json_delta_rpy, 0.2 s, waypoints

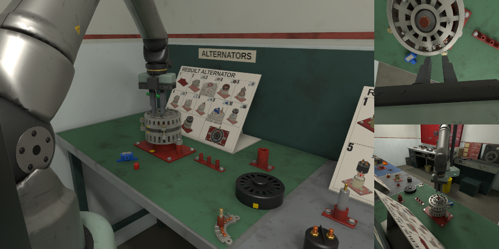R 553 -283 168, 0 0 -100, -55 -83 0, 20. Base. Camera -272 -118 404, 90 -29 -32, -31 -95 -1

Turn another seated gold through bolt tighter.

{"arm": {"position": {"x": -14.6, "y": -6.7, "z": -8.5}, "rotation": {"roll": 0.0, "pitch": 0.0, "yaw": 15.6}}}
